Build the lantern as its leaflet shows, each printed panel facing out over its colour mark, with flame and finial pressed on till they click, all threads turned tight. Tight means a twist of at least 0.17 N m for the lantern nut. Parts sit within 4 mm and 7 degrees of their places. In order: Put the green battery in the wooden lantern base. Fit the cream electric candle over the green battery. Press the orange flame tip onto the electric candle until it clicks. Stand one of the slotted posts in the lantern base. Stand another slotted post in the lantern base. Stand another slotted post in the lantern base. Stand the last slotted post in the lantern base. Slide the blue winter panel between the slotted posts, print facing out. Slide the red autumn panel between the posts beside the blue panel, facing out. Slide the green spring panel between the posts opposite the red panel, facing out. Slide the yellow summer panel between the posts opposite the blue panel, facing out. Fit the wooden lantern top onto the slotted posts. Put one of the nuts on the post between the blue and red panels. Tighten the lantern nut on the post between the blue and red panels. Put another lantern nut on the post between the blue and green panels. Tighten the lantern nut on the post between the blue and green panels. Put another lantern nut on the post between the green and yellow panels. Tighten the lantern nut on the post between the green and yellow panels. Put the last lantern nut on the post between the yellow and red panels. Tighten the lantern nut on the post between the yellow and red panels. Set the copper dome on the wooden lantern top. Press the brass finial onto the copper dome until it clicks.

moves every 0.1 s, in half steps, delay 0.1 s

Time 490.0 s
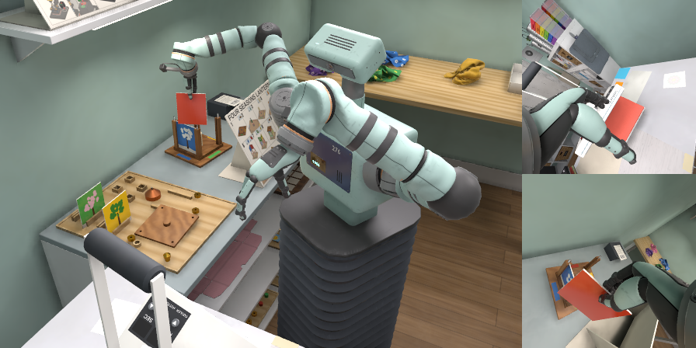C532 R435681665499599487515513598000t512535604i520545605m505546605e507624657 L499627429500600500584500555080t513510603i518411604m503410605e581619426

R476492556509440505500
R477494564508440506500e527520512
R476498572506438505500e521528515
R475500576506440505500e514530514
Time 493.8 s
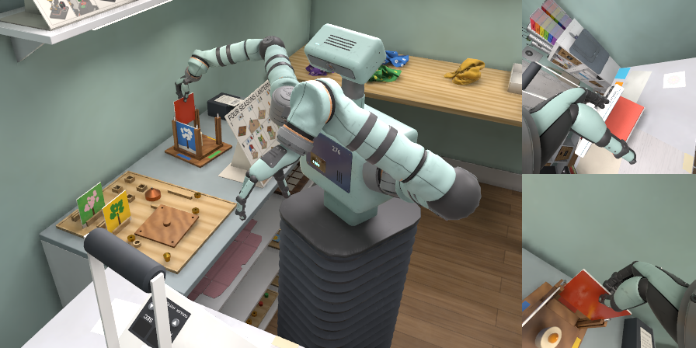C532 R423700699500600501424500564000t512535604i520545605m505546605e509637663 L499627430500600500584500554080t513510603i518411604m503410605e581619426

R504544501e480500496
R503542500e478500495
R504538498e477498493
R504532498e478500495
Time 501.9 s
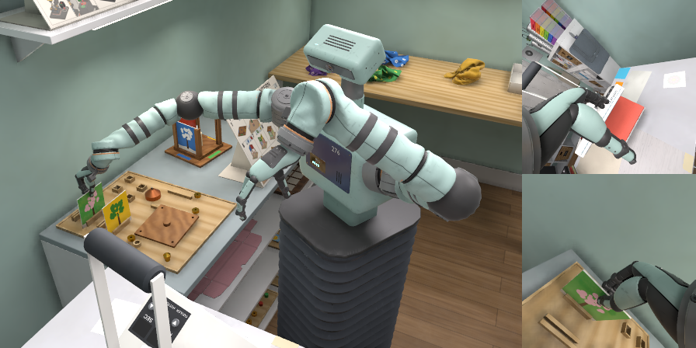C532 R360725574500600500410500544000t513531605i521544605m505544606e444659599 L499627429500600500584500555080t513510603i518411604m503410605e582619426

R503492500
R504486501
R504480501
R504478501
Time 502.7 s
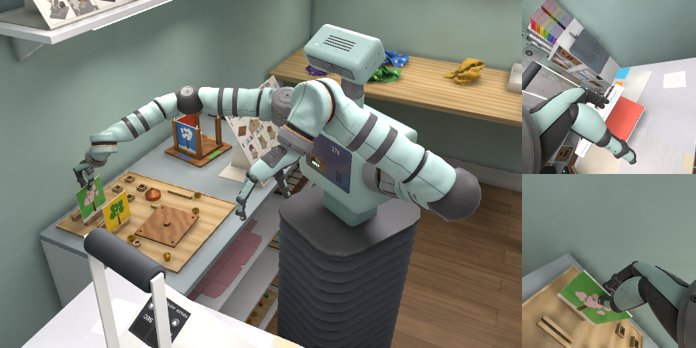C532 R360718574500600500410500544000t512532604i519543605m505543605e444655601 L499627429500600500584500555080t513510603i518411604m503410605e582619426

hold
hold
R519478518
R537460539500502500500
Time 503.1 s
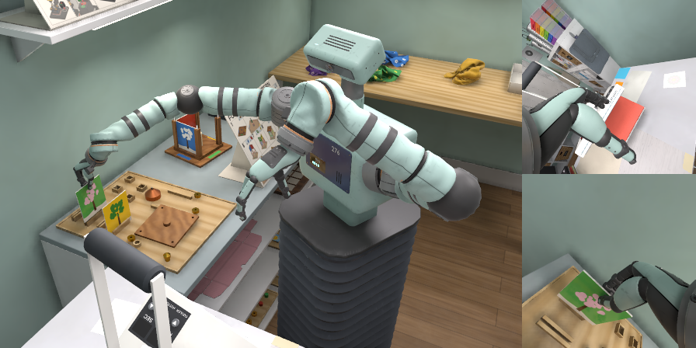C532 R360718574500600500410500544000t512532604i519543605m505543605e444655601 L499627429500600500584500555080t513510603i518411604m503410605e582619426

R552446557500504500500
R560436566500504500500
R561434570500504500500
R560436572500504497500
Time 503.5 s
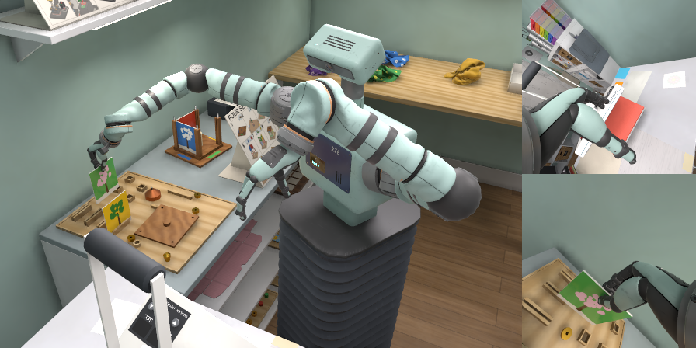C532 R371706587499600500411499546000t512532604i519543605m505543605e450644618 L499627430500600500584500554080t513510603i518411604m503410605e582619426

R559436573500506497500
R557438575500506497500
R558440577500506497500
R558440580500506497500
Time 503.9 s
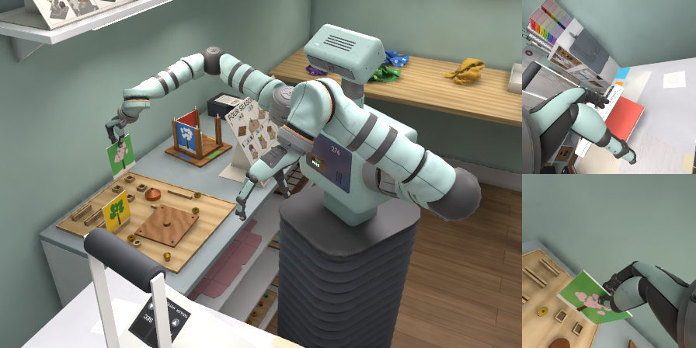C532 R383693603499600500413499549000t512532604i519543605m505543605e462636635 L499627429500600500584500555080t513510603i518411604m503410605e582619426

R552444581500508497500
R546452578501508498500
R536464569501508498500
R526474559501508498500
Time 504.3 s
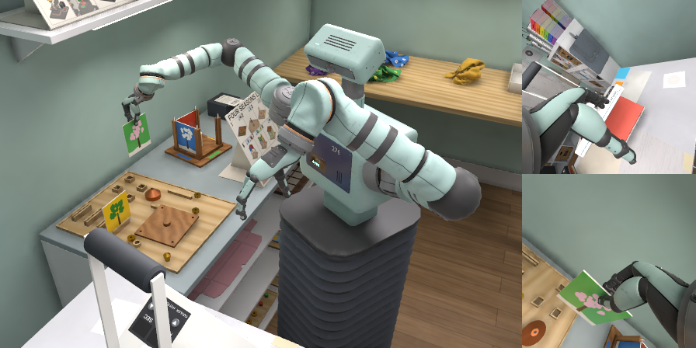C532 R394683620499600500415499553000t512532604i519543605m505543605e476634648 L499627430500600500584500554080t513510603i518411604m503410605e582619426

R516484534
hold
hold
hold
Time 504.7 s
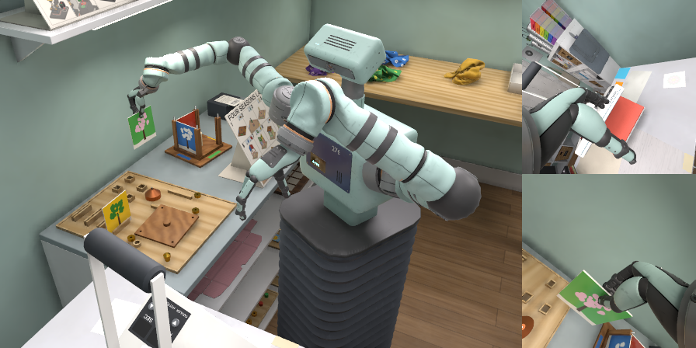C532 R396681626500600500417500555000t512532604i519543605m505543605e481634651 L499627430500600500584500555080t513510603i518411604m503410605e581619426

hold
hold
hold
hold
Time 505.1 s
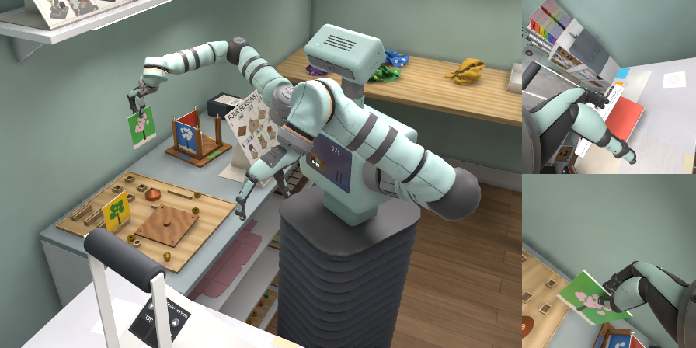C532 R396681626500600500417500556000t512532604i519543605m505543605e481634651 L499627429500600500584500554080t513510603i518411604m503410605e582619426

R504496498
hold
hold
Rt501512495i499494498
B498500495
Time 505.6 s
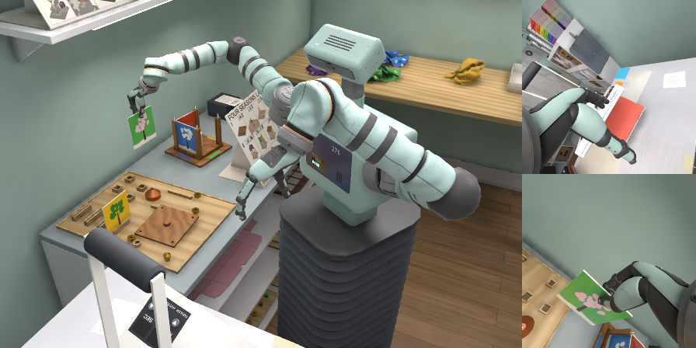C532 R396681626500600501417500556000t512532604i519543605m505543605e481634651 L499627429500600500584500555080t513510603i518411604m503410605e581619426

B494498482
B488497465
B483496451
B481495443
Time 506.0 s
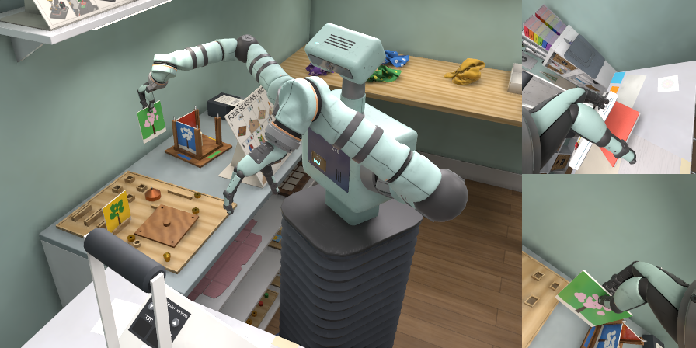C532 R402681636500600501420500560000t512532604i520543606m505543605e489634658 L494627434500600500587500550080t513510603i518411604m503410605e577619427

B481495442
B483496450
R498496495500500500500 B488497464
B494498482
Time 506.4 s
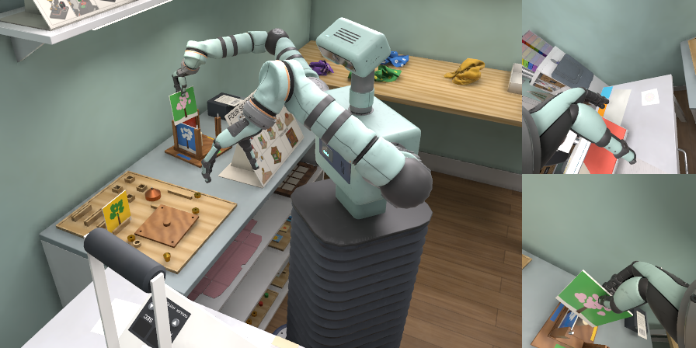C532 R428681672500600500432500573000t512532604i520543606m505543605e514634674 L482626457500600500594500533080t513510603i518411604m503410605e562619432

R496496489
hold
hold
hold
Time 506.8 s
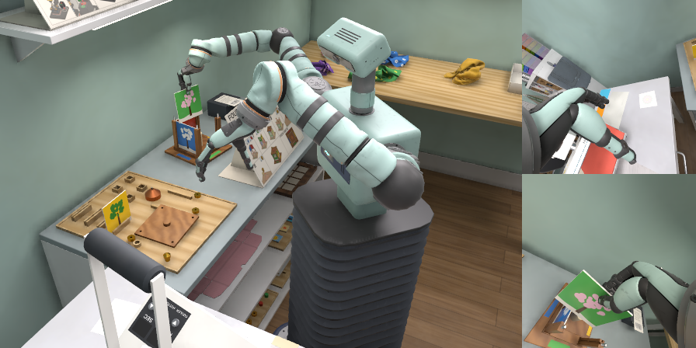C532 R430681673500600500433500575000t512532604i520543606m505543605e518634677 L480627457500600500595500532080t513510603i518411604m503410605e559620433

hold
hold
hold
hold
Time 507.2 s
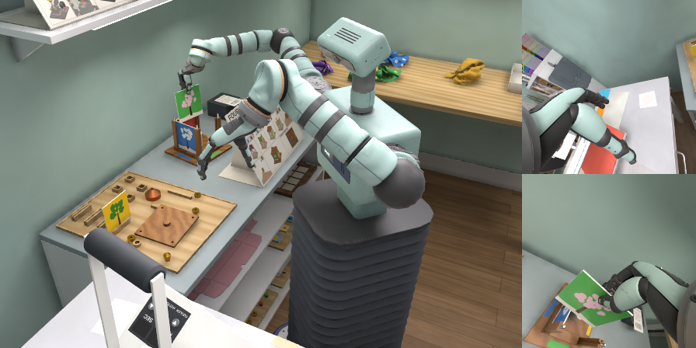C532 R431680674500600500433500575000t512532604i520543606m505543605e519634677 L481627458500600500595500532080t513510603i518411604m503410605e560619433

R526496510500490500500
R553498523500480500500
R566498529500478500500
R565500527500480500500
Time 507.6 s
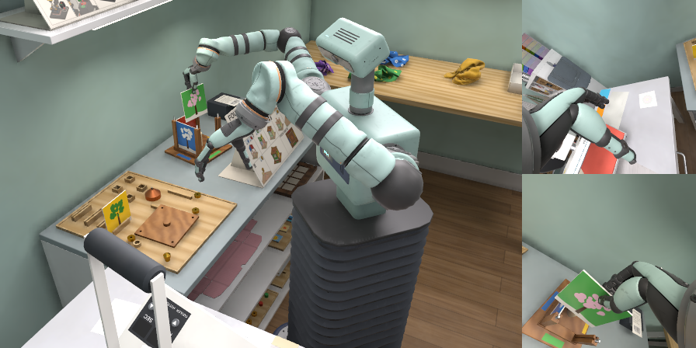C532 R437681677500600501427500568000t512532604i520543606m505543605e526635679 L480627457500600500595500532080t513510603i518411604m503410605e560619433

R547510518500486500500
R524516509498494499500
R508510502498498499500
R503502499
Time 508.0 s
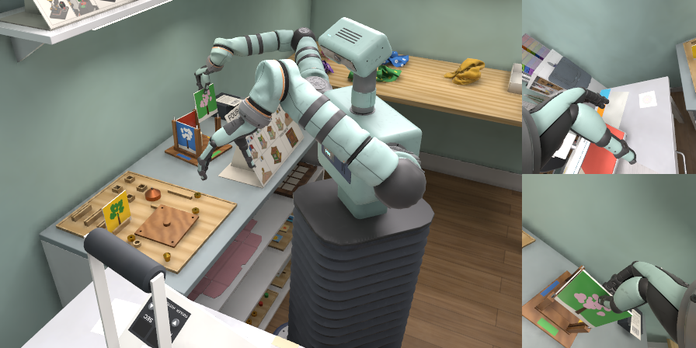C532 R446684681500600500421500561000t512532604i520543606m505543605e537635681 L481627458500600500595500532080t513510603i518411604m503410605e559619433

hold
hold
hold
hold
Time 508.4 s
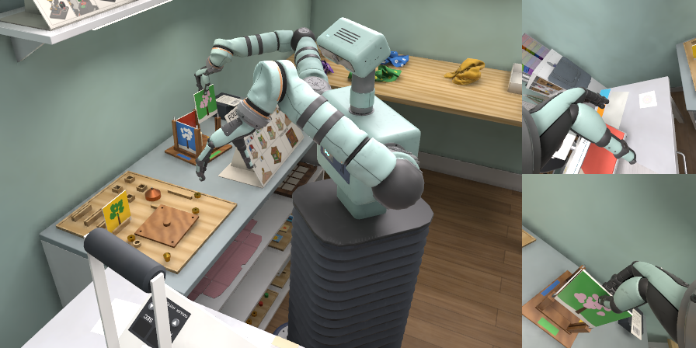C532 R445684681500600500421500561000t512532604i520543606m505543605e538635681 L480627458500600500595500532080t513510603i518411604m503410605e559619433

R504498500503500504500
R505498498503502508500
R507498499503502508500
R509498500503502508500e514510502
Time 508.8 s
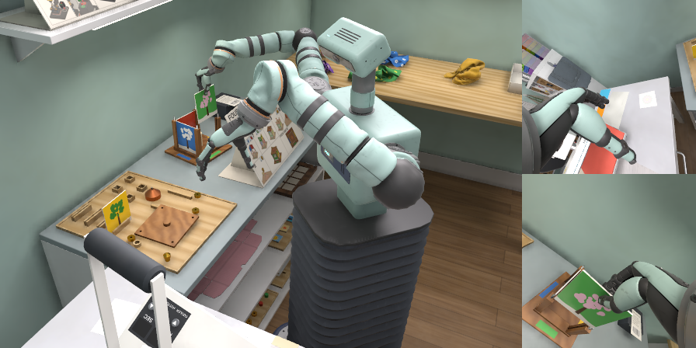C532 R446684681496600501422496562000t512532604i520543606m505543605e539636681 L480627458500600500595500532080t513510603i518411604m503410605e559619433

R509500500503502508500
R506500501503500508500
R504508500502500505500
R504516500
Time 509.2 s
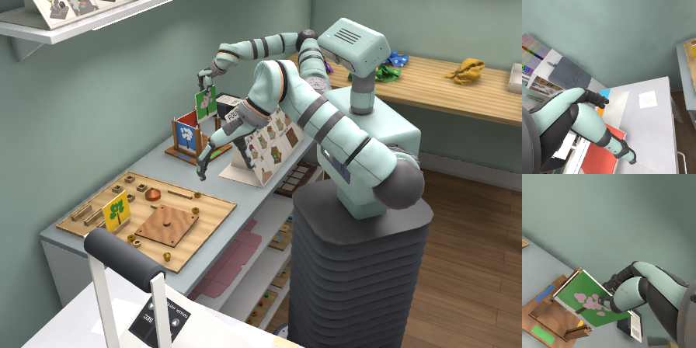C532 R447685681491600504422491562000t512532604i520543606m505543605e542637681 L480627458500600500595500532080t513510603i518411604m503410605e559620433

R503516499
R503512499
R503506499
hold
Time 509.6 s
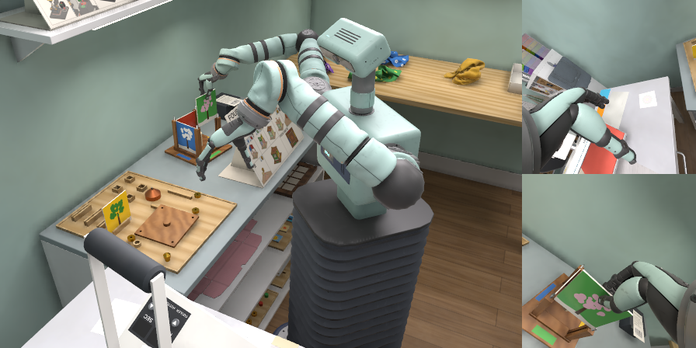C532 R447689681491599504422490562000t512532604i520543606m505543605e542637681 L480627458500600500595500532080t513510603i518411604m503410605e559620433

hold
hold
R501496498
R498496499
hold
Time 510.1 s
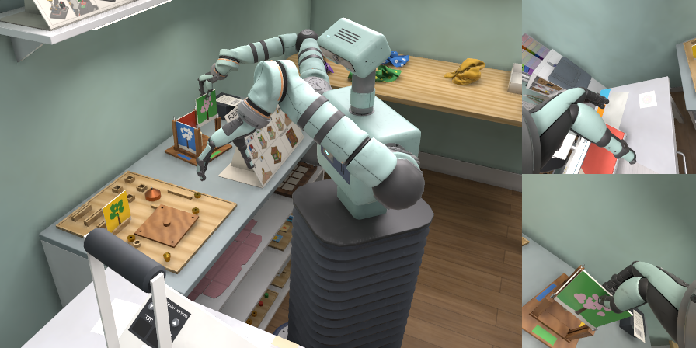C532 R446689681491599504422490562000t512532604i520543606m505543605e542637681 L480627458500600500595500532080t513510603i518411604m503410605e559620433

hold
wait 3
R504498500
R503502499
R503504499
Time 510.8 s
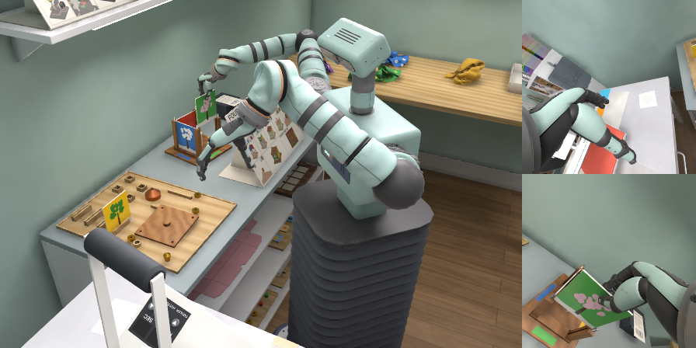C532 R446689681491599504422490562000t512532604i520543606m505543605e541637681 L480627458500600500595500532080t513510603i518411604m503410605e559620433

R503502499
R503500499
hold
hold
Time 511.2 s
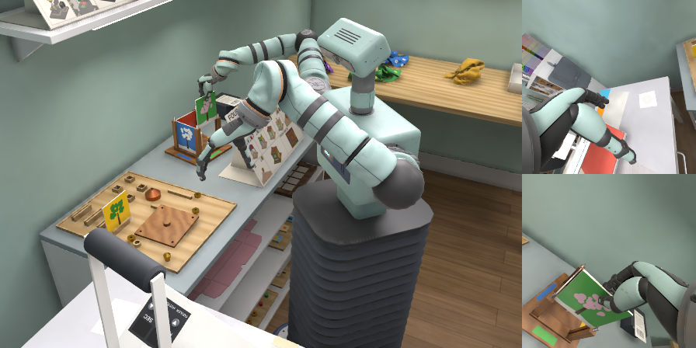C532 R446691681491599504422490562000t512532604i520543606m505543605e541637681 L480627458500600500595500532080t513510603i518411604m503410605e559620433

hold
R503508499
R503522499
R503534499
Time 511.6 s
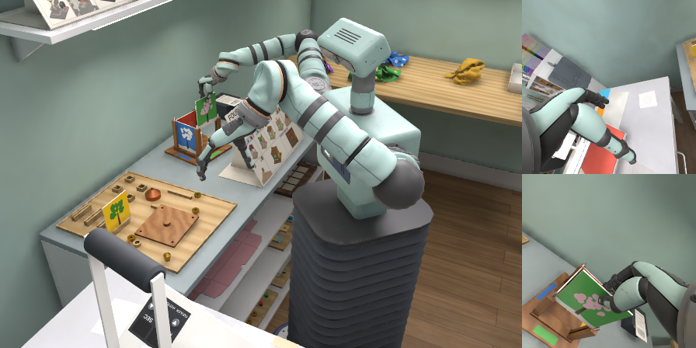C532 R446693681491599504423490562000t512532604i520543606m505543605e541637681 L480627458500600500595500532080t513510603i518411604m503410605e559620433

R504544497
R505546498e486510502
R504546500
R503546499
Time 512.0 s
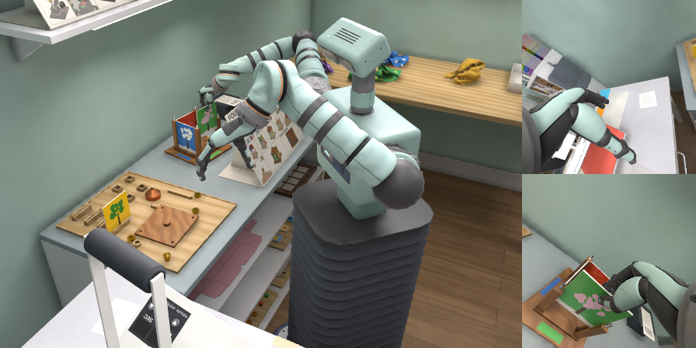C532 R446703681491599504423490563000t512532604i520543606m505543605e539638681 L480627458500600500595500532080t513510603i518411604m503410605e559619433

R504546497
R504542497
R503538499
R504532500
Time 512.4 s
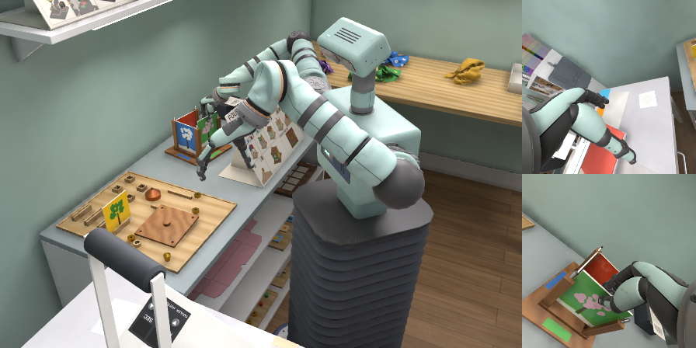C532 R447714681491599504422490562000t512532604i520543606m505543605e534638681 L480627458500600500595500532080t513510603i518411604m503410605e559619433

R504526500
R503518499
R503510499
hold
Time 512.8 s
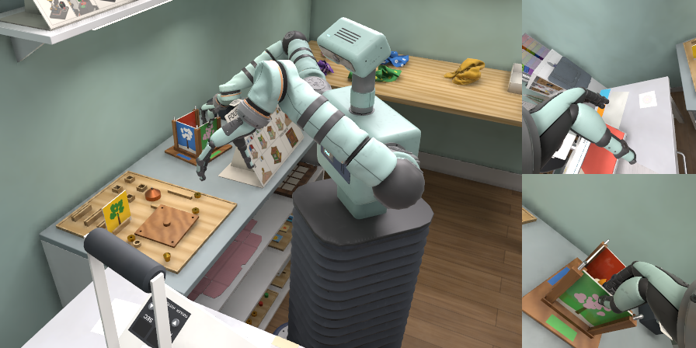C532 R447720681491599504422490562000t512532604i520543606m505543605e530638681 L480627458500600500595500532080t513510603i518411604m503410605e559619433

hold
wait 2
Rt502509497i499495498m500496498
Rt501503499i500498499m500499499
Rt500499500i500501500m500501500
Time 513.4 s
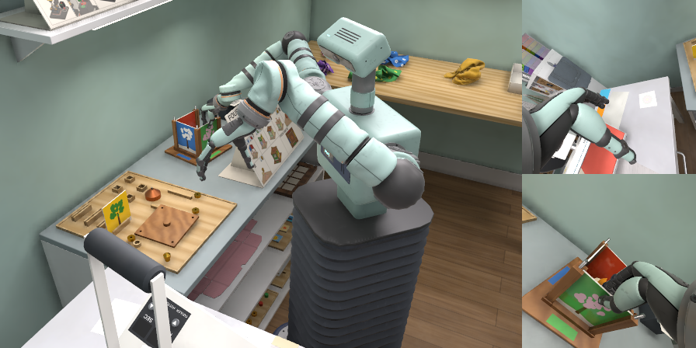C532 R447720681491599504422490562000t512532604i520543606m506544605e530638681 L480627458500600500595500532080t513510603i518411604m503410605e559619433

Rt500499500i500502500
Rt500498500i500502500m500502500
Rt500498500i500502500m500502500
Rt500495500i499506500m500507500
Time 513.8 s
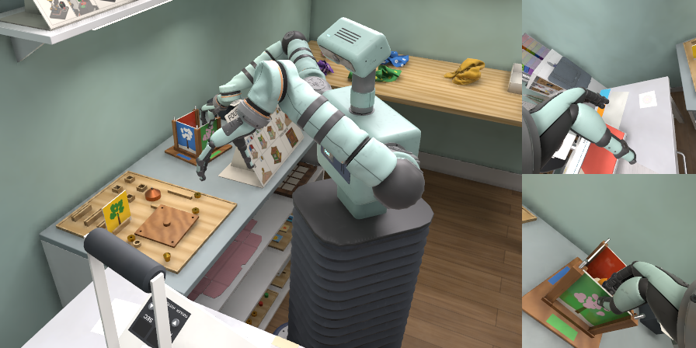C532 R447720681491599504422490562003t512530604i521545606m506546605e530638681 L480627458500600500595500532080t513510603i518411604m503410605e559619433

R503498499i499507500
Rt500498500
Ri500503500
hold
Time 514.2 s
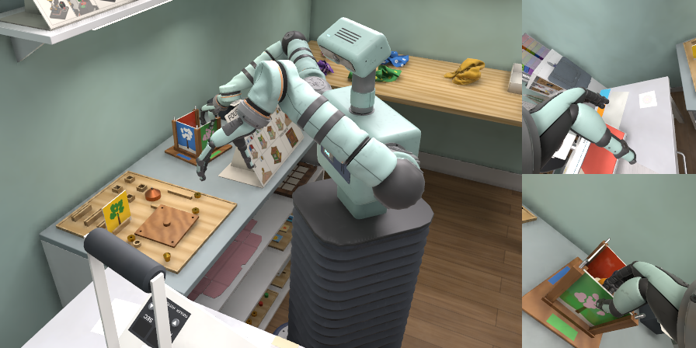C532 R447720681491599504422490562013t512526604i520552606m506552605e530638681 L480627458500600500595500532080t513510603i518411604m503410605e559619433

hold
R501464498t500499501i500502500m500502500
R495434496
R468434478500504500500
R434446457499506497500
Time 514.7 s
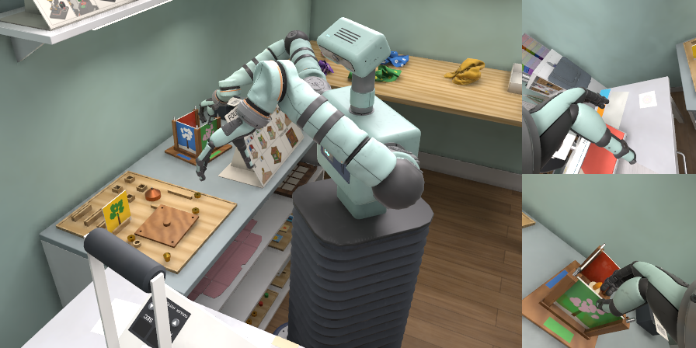C532 R446713681491599504422490562015t512526605i520553606m506553605e533637681 L480627458500600500595500532080t513510603i518411604m503410605e559619433

R419460439
R420470426499500497500
R426478418499498497500
R433484413499498497500
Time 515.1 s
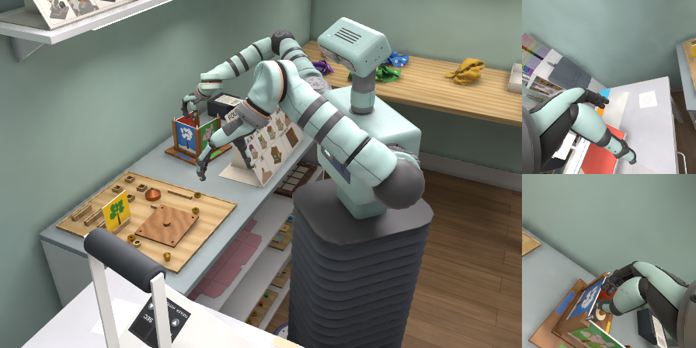C532 R430705669493600503424493564016t512525605i520554606m506554605e517636677 L480627458500600500595500532080t513510603i518411604m503410605e559619433

R442492408501496498500
R447498406500494500500
R452504406498492499500e426500447
R456508410498492499500e433502446
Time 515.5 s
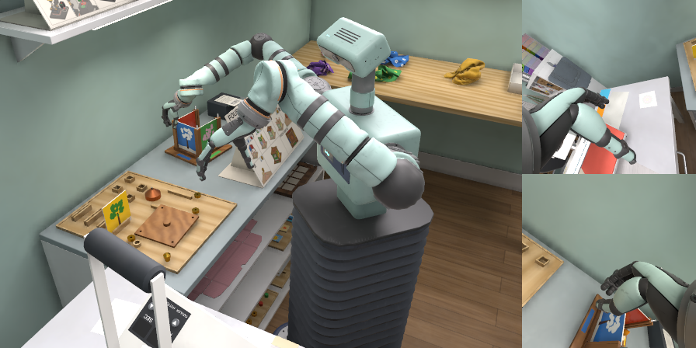C532 R416703649495600502422495562016t512525605i520554606m506554605e499636668 L480627458500600500595500532080t513510603i518411604m503410605e560619433

R465506421500492500500e446504452
R477506438500494500500e459504460
R490502466
hold
